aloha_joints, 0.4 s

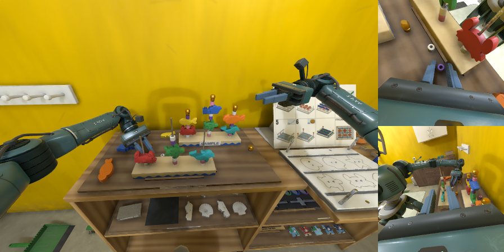R joints 83 52 -60 58 -24 99 -73, 511 -271 272, -14 98 -15, 99 15 0, 27. L joints 83 26 -88 46 -49 100 -107, 526 146 30, -46 -56 -68, -77 64 0, 27. Torso joints 279. Base. Camera 119 -5 410, 86 -4 -52, -5 -100 0
[1.447, 0.456, -1.531, 0.808, -0.863, 1.752, -1.874, 0.25, 1.444, 0.913, -1.049, 1.012, -0.412, 1.727, -1.280, 0.25, 0.279, 0.000, 0.000, 0.000]

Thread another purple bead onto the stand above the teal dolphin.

[1.447, 0.456, -1.531, 0.808, -0.863, 1.752, -1.874, 0.23, 1.444, 0.913, -1.049, 1.012, -0.412, 1.727, -1.280, 0.25, 0.279, 0.000, 0.000, 0.000]
